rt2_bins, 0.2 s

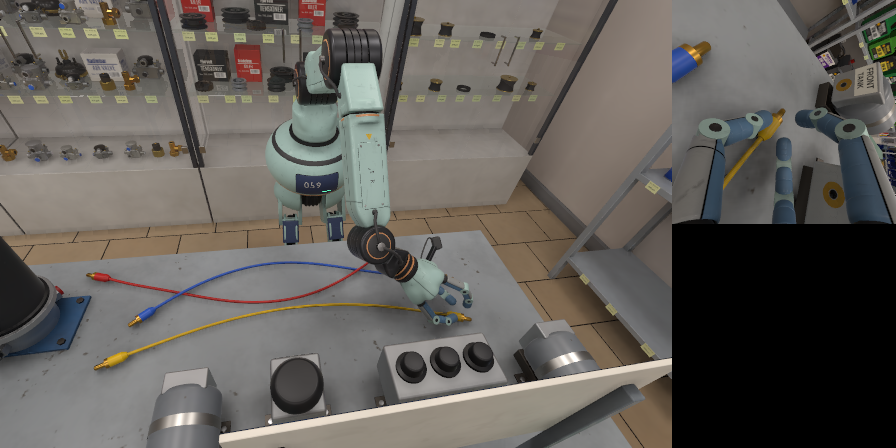R 622 224 892, 29 77 -57, 92 -6 39, 29, tips 0 -23 146, 20 11 146, -20 11 146. Base. Camera 953 -137 1480, -71 17 -68, 17 98 7

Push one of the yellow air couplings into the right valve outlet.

0 130 130 118 128 128 127 203 128 128 128 128 128 128 128 128 128 128 128 128
